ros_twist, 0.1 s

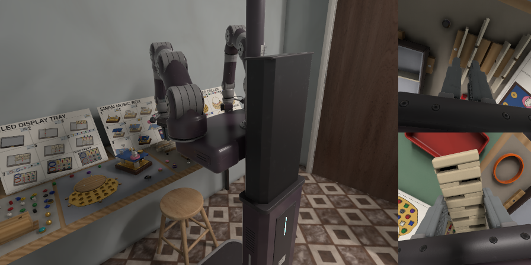R 365 -320 94, 1 1 -100, -72 69 0, 56. L 484 45 73, -1 -1 -100, 99 14 -1, 16. Base. Camera -462 536 497, 74 -56 -36, -62 -78 -7

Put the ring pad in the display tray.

right_twist: {linear: {x: -0.011, y: 0.247, z: 0.002}, angular: {x: -0.01, y: -0.04, z: 0.92}}
right_gripper: {position: 0.046}
left_twist: {linear: {x: 0.023, y: 0.008, z: -0.057}, angular: {x: 0.01, y: -0.02, z: -0.13}}
left_gripper: {position: 0.016}
cmd_vel: {linear: {x: 0.000, y: 0.000}, angular: {z: 0.00}}
